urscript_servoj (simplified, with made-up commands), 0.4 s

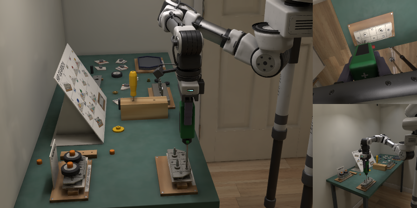R joints 34 108 -77 128 111 -89 -83, 543 202 227, 2 0 -100, -3 -100 0, 42. Torso joints 649. Base. Camera 713 1332 781, -7 -91 -41, -100 8 -1
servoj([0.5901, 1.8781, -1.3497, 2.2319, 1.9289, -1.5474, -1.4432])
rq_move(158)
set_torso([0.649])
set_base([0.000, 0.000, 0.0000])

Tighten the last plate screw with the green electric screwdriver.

servoj([0.5376, 1.8933, -1.3349, 2.1582, 1.9406, -1.5781, -1.4744])
rq_move(181)
set_base([0.000, 0.000, 0.0001])
